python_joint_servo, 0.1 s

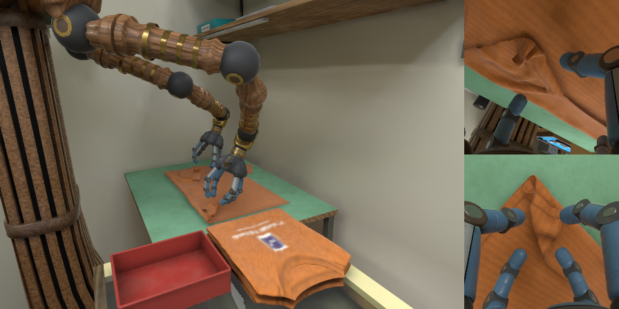R joints 38 80 -127 94 102 -70 -40, 491 -204 895, -48 0 -88, -3 100 1, 65, tips 0 -42 179, 45 0 179, 0 42 179, -45 0 179. L joints -40 69 110 79 -89 -86 134, 596 242 895, -43 -1 -90, 90 -8 -43, 70, tips 0 45 179, 146 0 158, 0 -45 179, -146 0 157. Torso joints 520. Base. Camera 88 -1196 1377, 41 87 -28, 90 -43 -3
right.servo_j([0.659, 1.398, -2.224, 1.643, 1.779, -1.220, -0.698])
right.gripper.move(0.065)
right.move_thumb(0.000, -0.042, 0.179)
right.move_index(0.045, 0.000, 0.179)
right.move_middle(0.000, 0.042, 0.179)
right.move_ring(-0.045, 0.000, 0.179)
left.servo_j([-0.700, 1.206, 1.922, 1.370, -1.557, -1.504, 2.331])
left.gripper.move(0.070)
left.move_thumb(0.000, 0.045, 0.179)
left.move_index(0.146, 0.000, 0.158)
left.move_middle(0.000, -0.045, 0.179)
left.move_ring(-0.146, 0.000, 0.157)
torso.move(0.520)
base.move(0.000, 0.000, 0.000)

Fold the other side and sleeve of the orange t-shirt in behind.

right.servo_j([0.692, 1.442, -2.246, 1.765, 1.655, -1.119, -0.585])
left.servo_j([-0.767, 1.228, 1.939, 1.498, -1.476, -1.430, 2.283])
left.move_thumb(0.000, 0.044, 0.179)
left.move_index(0.145, 0.000, 0.158)
